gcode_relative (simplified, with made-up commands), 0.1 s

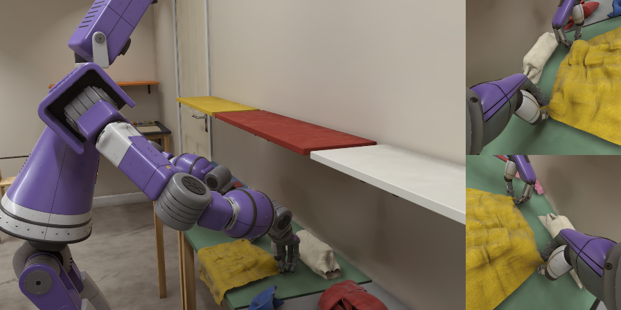R 516 -211 14, 0 0 -100, 70 71 0, 0, tips 15 40 122, 21 55 124, 4 55 124, -12 52 122. L 500 21 14, 0 0 -100, -81 59 0, 1, tips 16 -41 122, 21 -57 124, 4 -57 124, -13 -55 122. Base. Camera 17 -1287 605, 31 93 -22, 95 -32 -2

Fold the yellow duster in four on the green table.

T1 M100 (index) 0.2 -1.1 -0.8
T1 M100 (middle) 0.0 -2.0 -0.7
T2 G91 G1 X0.0 Y0.0 Z0.0 A0.0 B0.0 C0.0 S0.6
